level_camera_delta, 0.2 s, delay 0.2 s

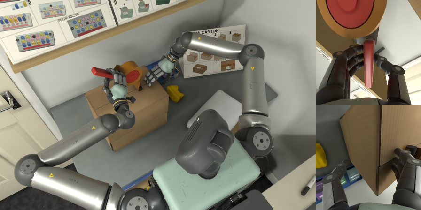R 3 1018 828, -48 83 -30, -70 -56 -44, 105, tips 0 -56 146, 23 68 146, 0 67 145, -23 67 146. L -200 814 699, -34 -3 94, -71 67 -24, 17, tips 0 20 145, 23 -17 147, 0 -14 146, -23 -12 145. Camera 1258, 0 83 56, 100 -1 0

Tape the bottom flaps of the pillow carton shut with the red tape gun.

R500507500501500497485t500500500i500494502m500494502r500494501 L459506475498500503485t500476489i500513495m500512496r500510496
